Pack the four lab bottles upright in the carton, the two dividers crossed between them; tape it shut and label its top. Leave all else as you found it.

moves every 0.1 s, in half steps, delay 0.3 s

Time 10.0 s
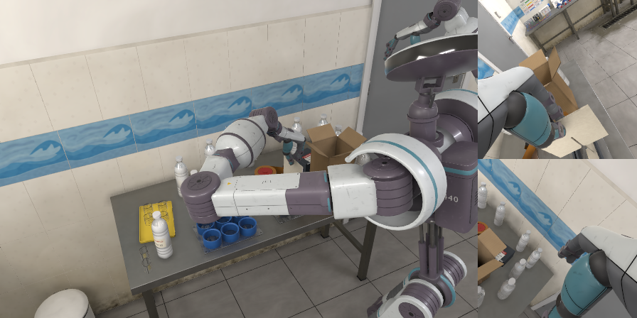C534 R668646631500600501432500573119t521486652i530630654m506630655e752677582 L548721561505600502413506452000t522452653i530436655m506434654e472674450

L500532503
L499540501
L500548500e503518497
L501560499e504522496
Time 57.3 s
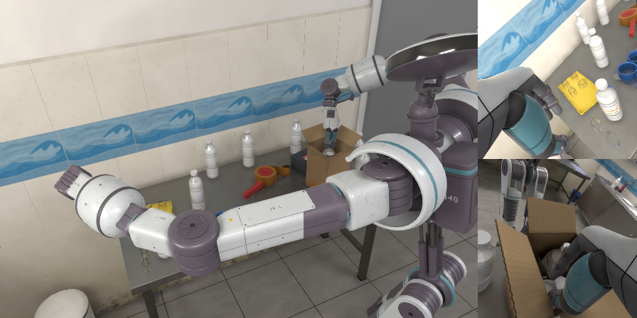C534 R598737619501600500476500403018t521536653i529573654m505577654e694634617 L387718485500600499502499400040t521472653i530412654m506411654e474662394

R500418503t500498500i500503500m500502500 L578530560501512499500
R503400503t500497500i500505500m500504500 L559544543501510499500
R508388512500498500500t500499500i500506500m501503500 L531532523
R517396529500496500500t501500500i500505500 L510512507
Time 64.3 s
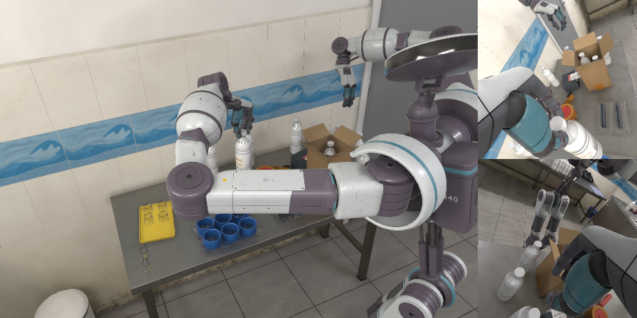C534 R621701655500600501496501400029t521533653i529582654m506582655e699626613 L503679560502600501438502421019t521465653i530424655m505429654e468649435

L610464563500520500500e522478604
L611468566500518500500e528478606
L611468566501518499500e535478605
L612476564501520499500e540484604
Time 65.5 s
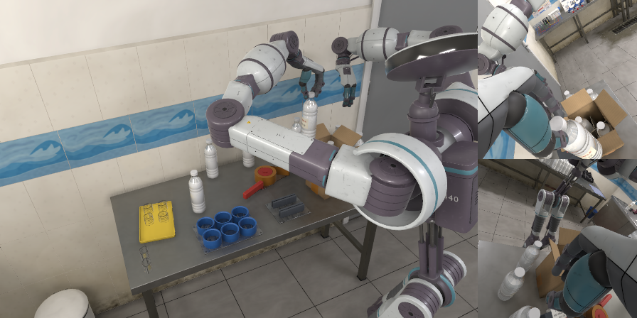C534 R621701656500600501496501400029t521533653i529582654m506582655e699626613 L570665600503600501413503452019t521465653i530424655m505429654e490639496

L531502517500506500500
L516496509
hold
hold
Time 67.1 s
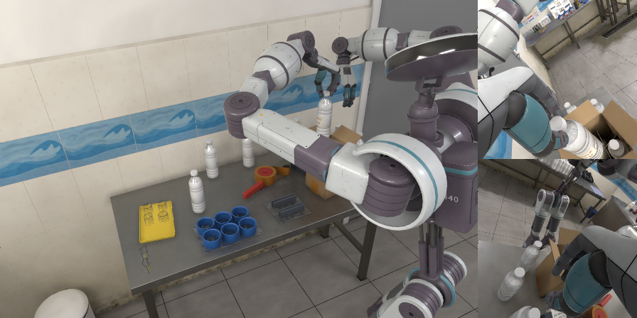C534 R621701655500600501496501400029t521533653i529582654m506582655e699626613 L586672610502600501408502460019t521465653i529424654m506429654e500643510

L493556502e496526496
L492554500503500503500e494526495
L492552500e494526495
L493544502500500503500e497520497
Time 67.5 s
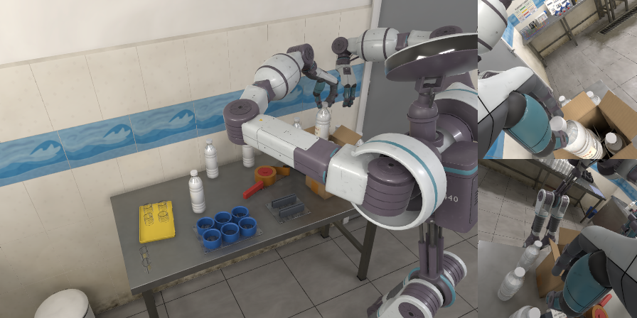C534 R621701656500600501496501400029t521533653i529582654m506582655e699626613 L585686611501600500408501461019t521465653i529424654m506429653e499649510

L496538502e499516499
L499532499t502474491m501506497e499516499
L500524497e498514496
L501520499e500510497
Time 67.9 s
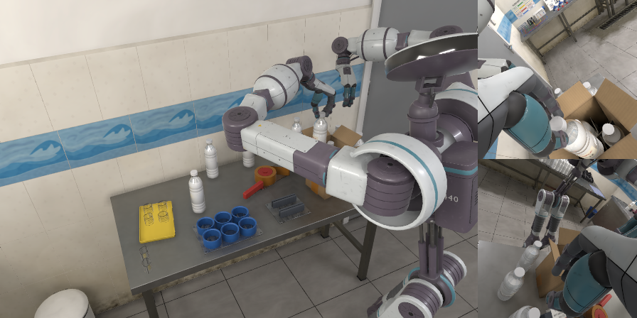C534 R621701656500600501496501400029t521533653i529582654m506582655e699626613 L583697611499600501408500461019t521465653i529424654m506429653e499655510

L500518500e499510499
L500514500e499508499
L500508500e499504499
L500500500e499500499
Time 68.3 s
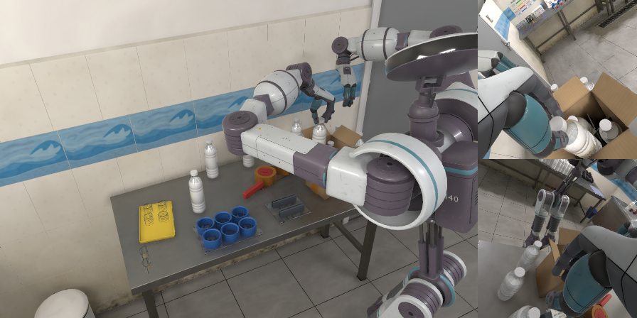C534 R621701656500600501496501400029t521533653i529582654m506582655e699626613 L583702611499600501408500461019t521466653i529424654m506429653e499657509

hold
hold
hold
L500514500500508500500
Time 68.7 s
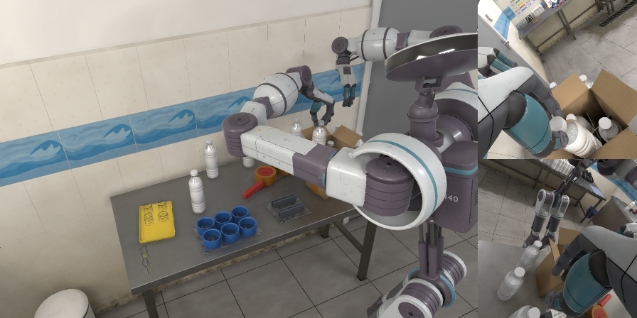C534 R621701656500600500496500400029t521533653i529582654m506582655e699626614 L583705611499600501408500461019t521466653i529424654m506429653e498659509

L497534500500518497500
L497558500498526496500e516548512
L497572503499534499500e523550516
L501580501499538499500e531552523
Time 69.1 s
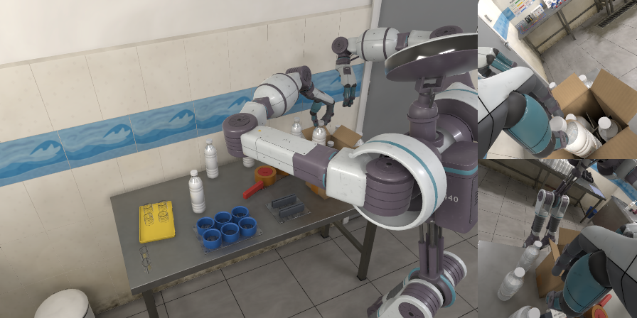C534 R622701655500600501496501400029t521533653i529582654m506582655e699626613 L583707611500600501407500464019t521466653i529424654m506429653e499662510

L501580499500538500500e534548523
L501568499500532500500e531538520
L501554499499524501500e526528516
L501542499499512501500e517522511
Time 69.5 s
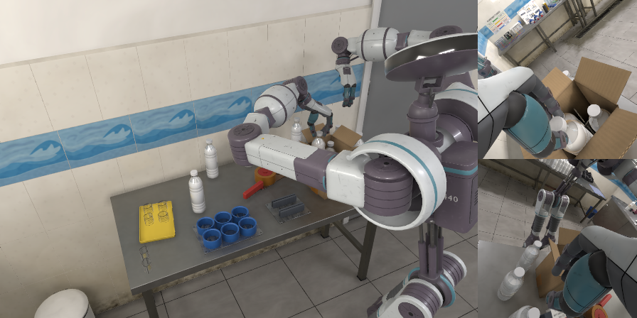C534 R621701656500600501496501400029t521533653i529582654m506582655e699626613 L583721611502600500401502485019t521466653i529424654m506429653e503671513

L501530499m500506498e507512504
L500516500501502501500e503506500
L501512499e501506501
Le500502500
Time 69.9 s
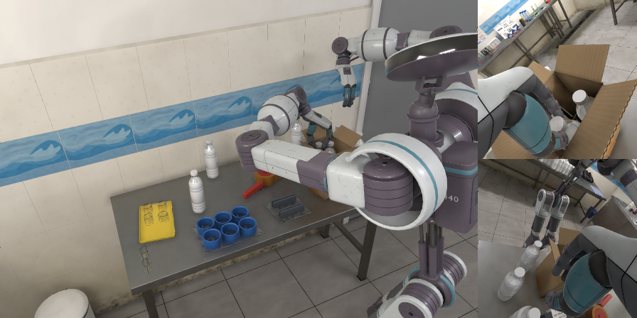C534 R622701656500600500496501400029t521533653i529582654m506582655e699626613 L583735611502600500400502503019t521466653i529424654m506429653e509679516

hold
hold
hold
L497502500t503480495i501515495m500505498
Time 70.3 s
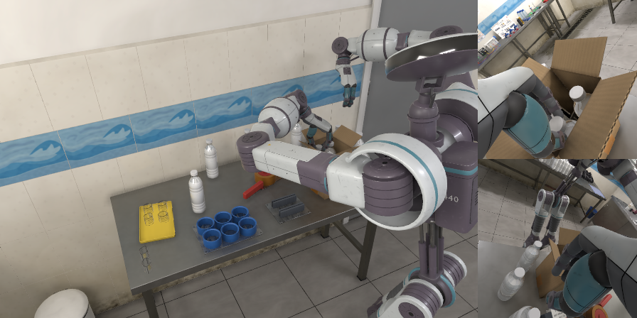C534 R622701655500600501496501400029t521533653i529582654m506582655e699626613 L583737611501600500400501504019t520465652i529424654m506428654e509679516

L499502499t501493498i500505498m500502499
Lt500501500i499500500m500499500
Li499499500
Lt500501500
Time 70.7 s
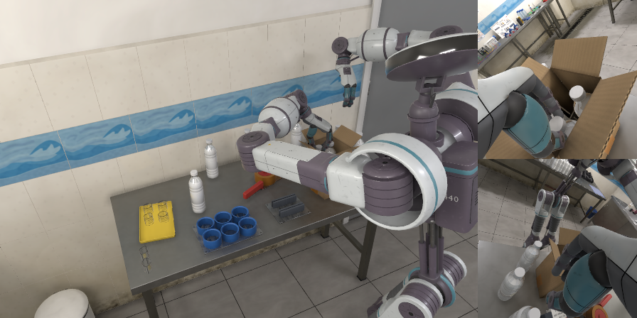C534 R622701656500600500496501400029t521533653i529582654m506582655e699626613 L583737611501600500400501504019t520465653i530424654m506428654e509680516

Lt500501500i500500499m500499500
Lt501504500i500498500m500497500
Lt501505500i500497500m500496500
Lt501506500m501497499
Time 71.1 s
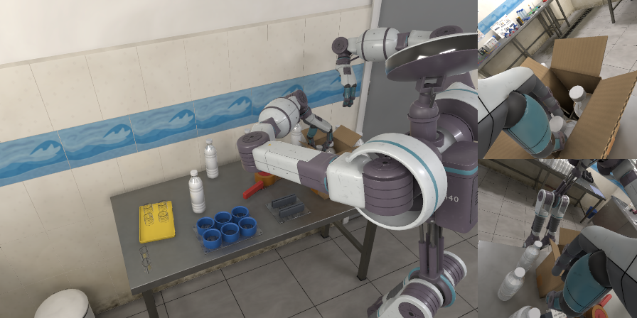C534 R622701656500600500496501400029t521533653i529582654m506582655e699626613 L584737611501600500400501504022t519466653i529421655m506426655e509680516

Lt501506500m500499500
L497500500t501506500
Lt501506500
L497498500
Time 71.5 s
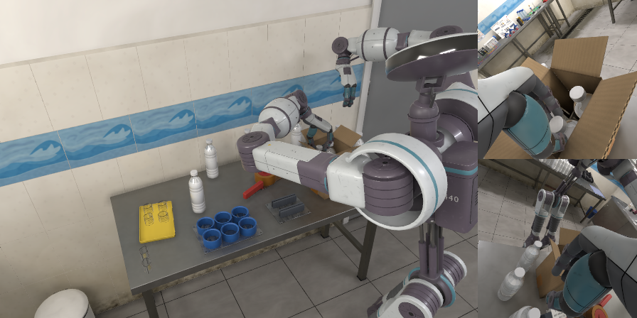C534 R622701656500600501496501400029t521533653i529582654m506582655e699626613 L584737611501600500400501504027t519468652i529418655m506422654e509680516

L497480500t501505501
L496458499
L496430499t502504501e489462501
L499410499t501499501m500498500e490448505
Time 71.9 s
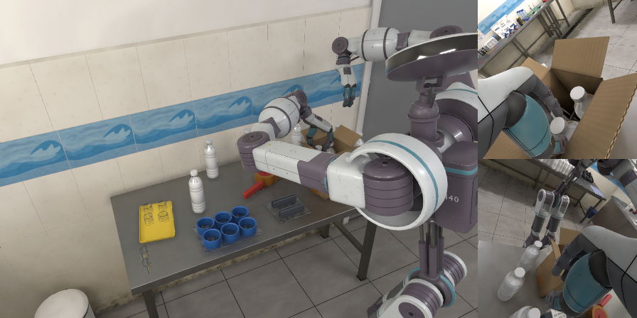C534 R622701655500600500496501400029t521533653i529582654m506582655e699626613 L584737611501600500400501504029t519470652i529418655m506423655e509679516

L500390500t501495500m500495500e493440505
L500390500t500493500i501500500e496442504
L500430500t500494500
L500476500
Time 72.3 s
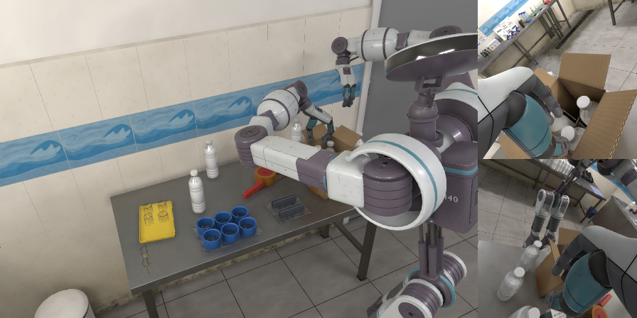C534 R621701655500600501496501400029t521533653i529582654m506582655e699626613 L583721611501600500400501504033t521474653i529418655m506421655e507669517

Li500499500
hold
hold
hold
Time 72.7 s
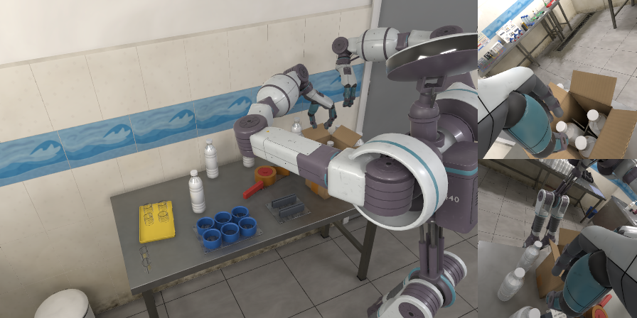C534 R622702655500600500496500400029t521533653i529582654m506582655e699626613 L583709611502600500400502504029t521467653i530418655m505418655e507664517

L501502499
L501502499
hold
hold
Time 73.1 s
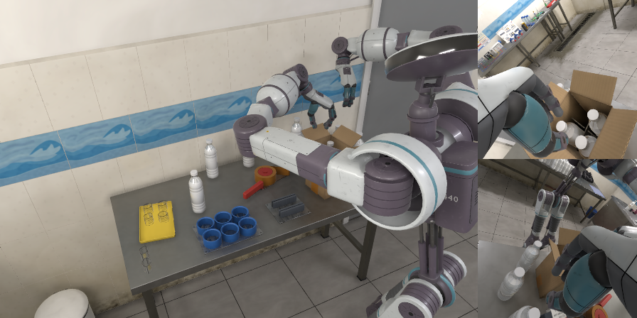C534 R621701656500600501496501400029t521533653i529582654m506582655e699626613 L583708611502600500400502504029t521467653i529417655m505418655e507664517

hold
hold
B500502500
B499507500
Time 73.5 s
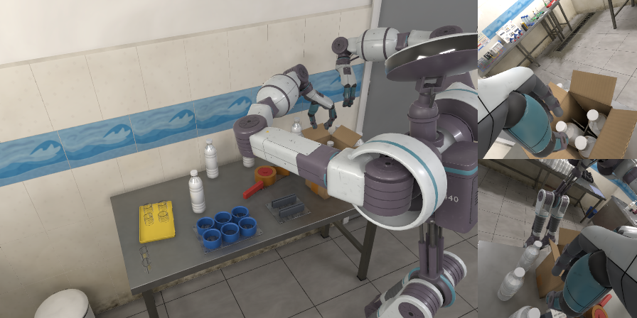C534 R621701656500600500496501400029t521533653i529582654m506582655e699626613 L583709611502600500400502504029t521467653i529417655m505418655e507665517

B499513500
B499520500
L496498496 B498526500
B497531501
B497534501
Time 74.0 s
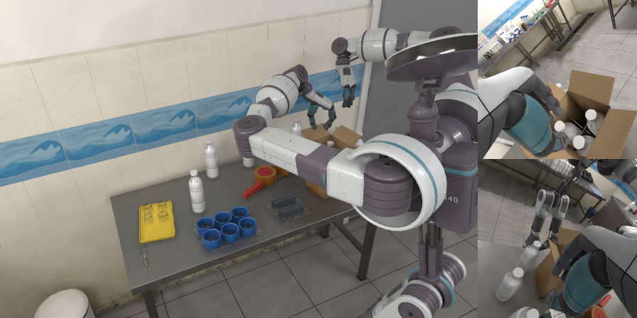C534 R620702653500600500496500400029t521533653i529582654m506582655e696626610 L581709609501600500400501504029t521467653i529417655m505418655e504665514

B498535500
B498534500
B498531500
B498527500
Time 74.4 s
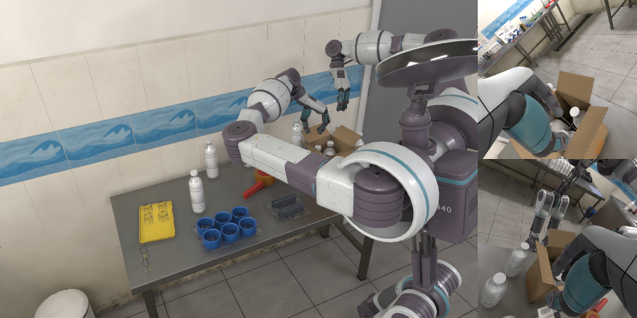C534 R611701644500600500496500400029t521533653i529582654m506582655e689626602 L573709600502600500400502503029t521467653i529417655m505418655e497665506

B499523500
B499517501
B499509500
hold
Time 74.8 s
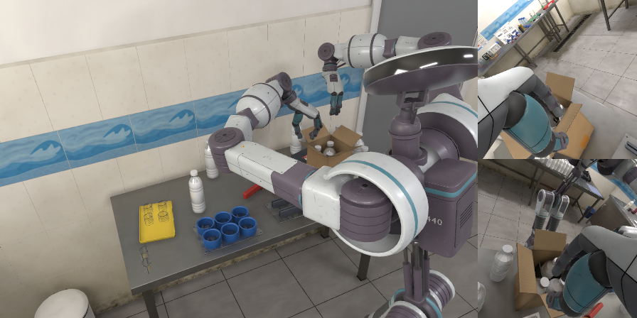C534 R600701633500600501496501400029t521533653i529582654m506582655e678626591 L562709589502600500400502503029t521467653i529417655m505418655e486665495

hold
hold
hold
hold
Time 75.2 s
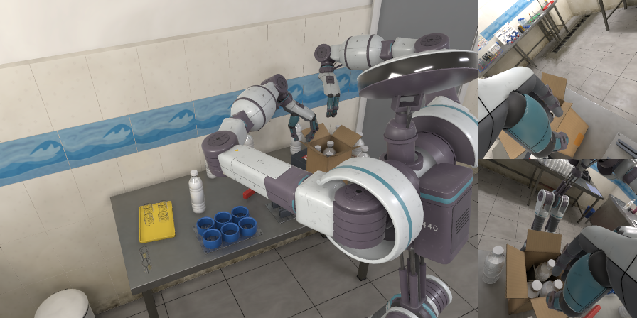C534 R598701630501600501496501400029t521533653i529582654m506582655e676626589 L559709586502600500400502503029t521467653i529417655m505418655e484665493

hold
hold
hold
hold
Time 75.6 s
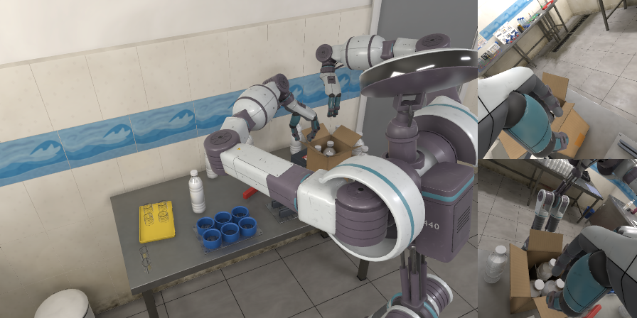C534 R599701632500600500496500400029t521533653i529582654m506582655e677626589 L561709587502600500400502503029t521467653i529417655m505418655e485665493

R531508507500520500500t500497500i500503500m500503499
R560516514500542500500t500494500i500507500m500507499
R573518515499552501500t500491500i500510500m500510500
R566516514499552501500t500489500i500511500m500511500
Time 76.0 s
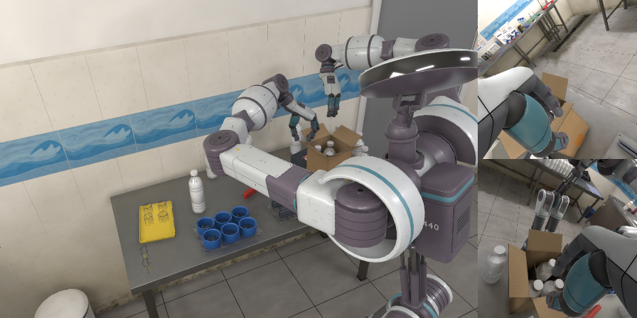C534 R599701631500600501496501400029t521533653i529582654m506582655e676626589 L560709586502600500400502503029t521467653i529417655m505418655e484665493

R556516513500550500500
R550516513500550500500m500504500
R550514513500550500500
R554514512500550500500
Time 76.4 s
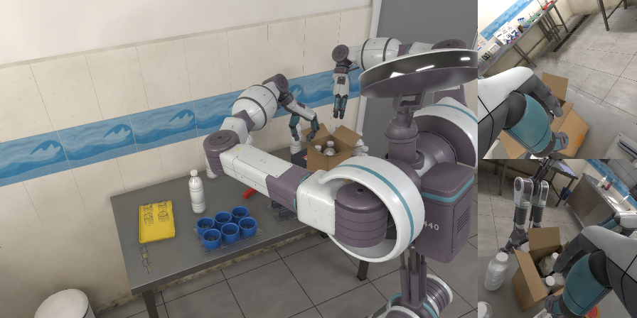C534 R613705635500600500459500409051t521523653i529594654m506594654e696633583 L561709586502600500400502503029t521467653i529417655m505418655e484665493

R554512512501550501500
R554514512501552501500
R550518510501550501500
R543524509500550500500
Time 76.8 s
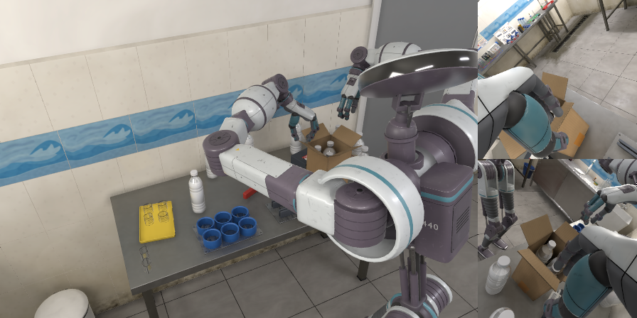C534 R623708637501600500429500430056t521520653i529596654m506596654e711641575 L560709586502600500400502503029t521467653i529417655m505418655e484665493

R534540510500548500500
R529560507501546501500
R520574505501542501500
R513574501501536501500
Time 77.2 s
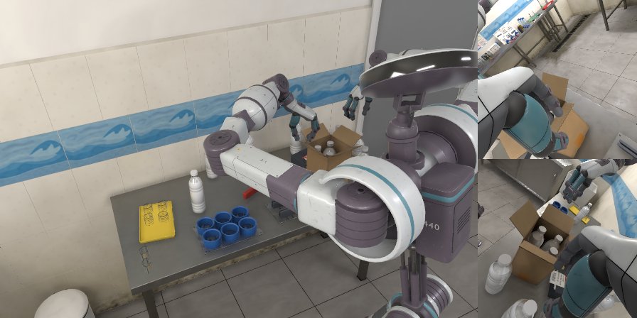C534 R634713640501600500408500461056t521520653i529596654m506596654e724653566 L560709586502600500400502503029t521467653i529417655m505418655e484665493

R506548500501522501500
R501520499
hold
hold
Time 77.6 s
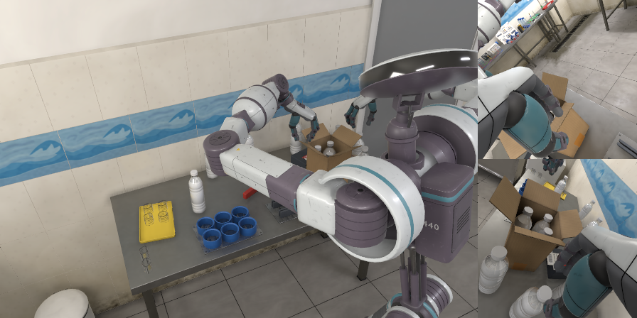C534 R637726641500600500401500487056t521520653i529596654m506596654e729660561 L560709586502600500400502503029t521467653i529417655m505418655e484665493

R497516500t500503500i500499500m500498500
R496530502500498500500t500506500i500495500m500495500
R496536502
R496536502t500504500i500495500m500495500
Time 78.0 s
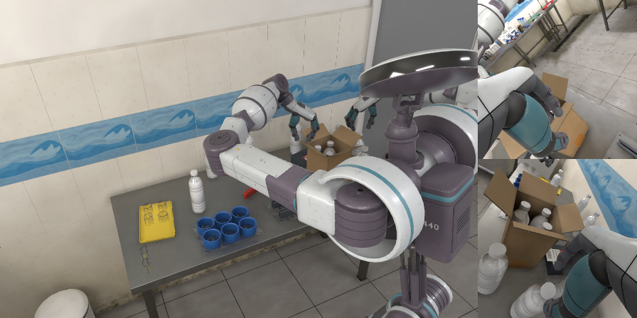C534 R637728641500600500400500490056t521520653i529596654m506596654e730661560 L560709586502600500400502503029t521467653i529417655m505418655e484665493

R499534499t500503500i500495500m500495500
R499532499t500503500m500495500
R500518500t500503500i500496500m500495500
R500506500t500503500i500496500m500495500
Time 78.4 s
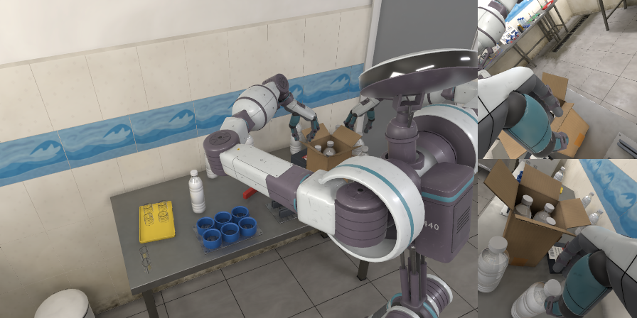C534 R636736641500600500401500489044t521526653i529591654m506590654e728660562 L560709587502600500400502503029t521467653i529417655m505418655e484665493

Rt500503500i500496500m500495500
Rt500504500i500496500m500495500
Rt500504500i500496500m500495500
R500500500t500499500i500496500m500495500
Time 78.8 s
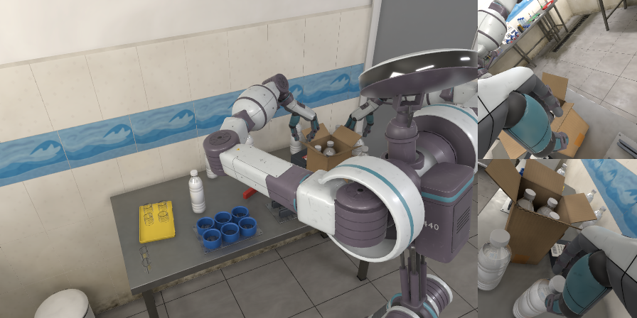C534 R636739641500600500401500489035t521529653i529585654m506584654e728659562 L560709586502600500400502503029t521467653i529417655m505418655e484665493

Ri500496500m500495500
Ri500495500m500495500
Ri500495500m500495500
Ri500495500m500495500
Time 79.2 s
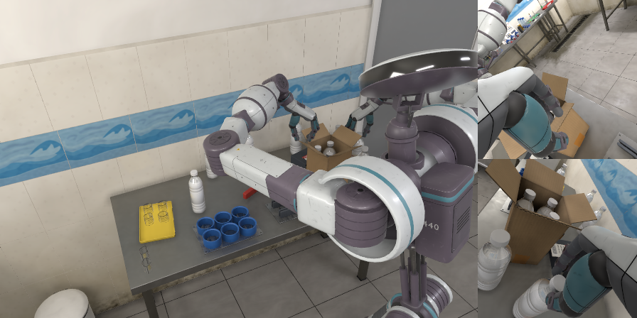C534 R636739641500600500401500489028t521531653i529580654m506577654e728659562 L560709586502600500400502503029t521467653i529417655m505418655e484665493

Ri500495500m500495500
Rt500507499i500497499m500499499
Rt501519496i500492497m500497498
Rt503530492i500486494m501494496
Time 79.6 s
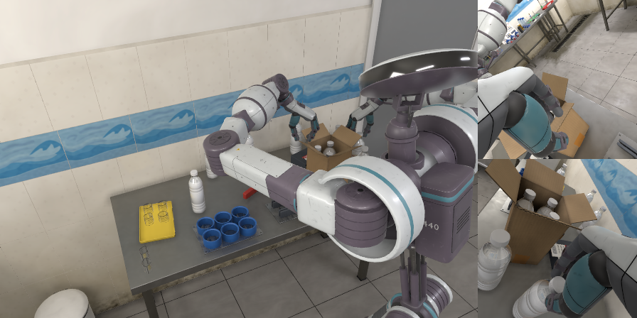C534 R636739641500600500401500489025t521528653i529575655m506572655e728659562 L560709586502600500400502503029t521467653i529417655m505418655e484665493

Rt503527493i500484494m501492496
Rt502520495i500487495
Rt502522494i499485495m500491496
Rt503527491i499483493m500490495
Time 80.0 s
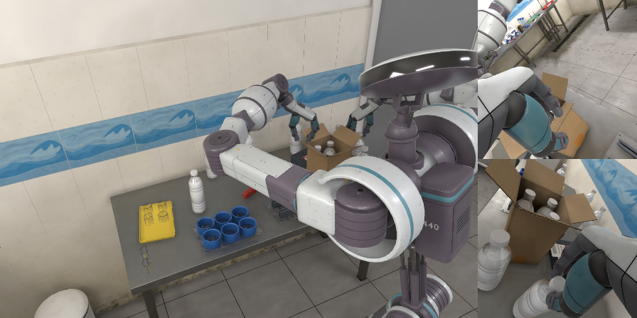C534 R636739641500600500401500489020t521533653i530575654m506573654e728659562 L560709586502600500400502503029t521467653i529417655m505418655e484665493

R500494500
R500482500t503526492
R500466500
R500446500500502500500e508502494
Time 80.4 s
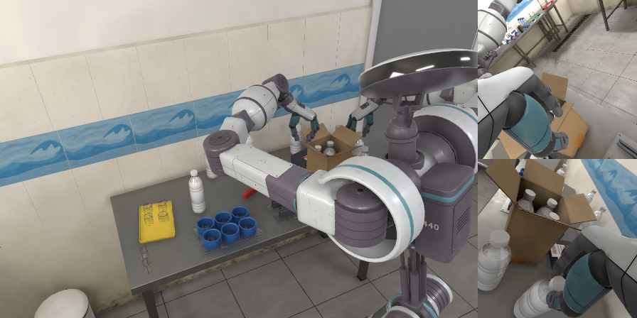C534 R636739641500600500401500489019t521534653i530574654m505572654e728659562 L560709586502600500400502503029t521467653i529417655m505418655e484665493

R500432497500504500500e508502491
R500416497500504500500
R499398499500506500500
R499390499500508500500
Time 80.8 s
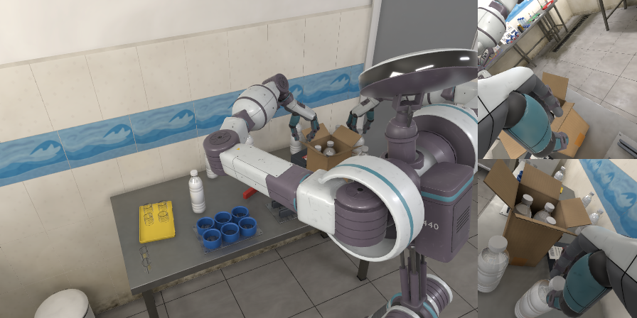C534 R636731641500600500400500490019t521534653i531573654m505572654e730661560 L560709587502600500400502503029t521467653i529417655m505418655e484664493

R500384500500508500500
R499378501500510500500
R499376499500510500500
R497378497500510500500
